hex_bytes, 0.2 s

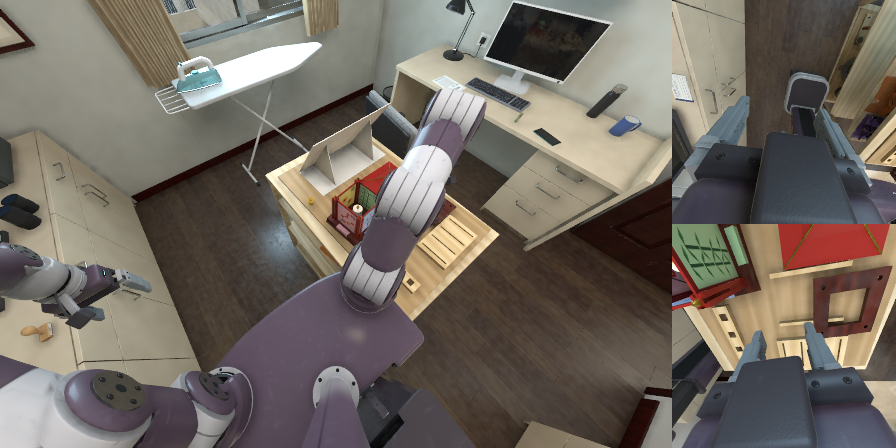R 291 651 517, -7 100 -7, 74 10 66, 56. L -507 549 110, 0 100 0, 79 0 61, 94. Base. Head -38 60. Camera 851, 0 87 50, 100 0 0

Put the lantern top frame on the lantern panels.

70E9F590483D7F481B663800800800800800800000800800800800800
